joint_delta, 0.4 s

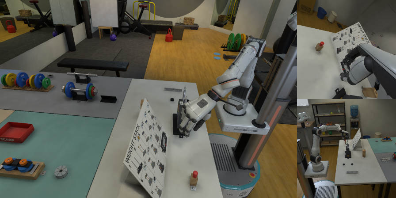R joints -57 12 92 -44 52 19, 474 504 173, 15 -12 -98, 80 60 5, 45, tips 21 33 177, 34 99 178, 9 99 178, -14 57 94, -31 56 85. Torso joints 408. Base. Camera 638 1193 807, 7 -83 -56, -99 -10 3

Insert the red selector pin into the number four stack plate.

R502499502501499499500t500500500i500500500m500500500r500500500l500500500 B441537497
